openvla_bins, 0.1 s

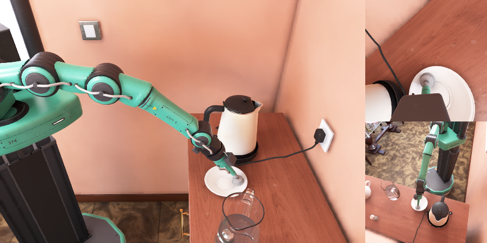R 210 220 1031, 56 66 50, -46 75 -48, 0. Camera 795, -1 -80 -60

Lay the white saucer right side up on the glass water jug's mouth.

127 128 128 128 128 128 0
